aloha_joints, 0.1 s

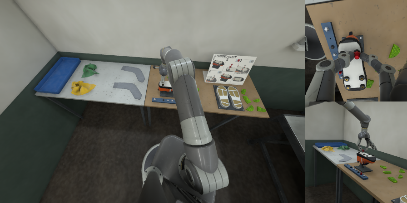R joints -41 61 -14 61 -6 71 -3, 645 400 181, -1 -1 -100, 98 19 -1, 13, tips 0 -16 177, 30 126 156, 0 20 176, -30 126 155. Torso joints 883. Camera -1 186 935, 45 23 -87, 45 -89 0
[-0.720, 1.063, -0.239, 1.065, -0.100, 1.233, -0.058, 0.08, 0.000, -0.016, 0.177, 0.030, 0.126, 0.156, 0.000, 0.020, 0.176, -0.030, 0.126, 0.155, 0.883]

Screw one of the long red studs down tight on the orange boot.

[-0.766, 1.078, -0.333, 1.064, -0.002, 1.236, 0.345, 0.00, 0.000, -0.007, 0.173, 0.030, 0.126, 0.156, 0.000, 0.013, 0.175, -0.030, 0.126, 0.155, 0.883]
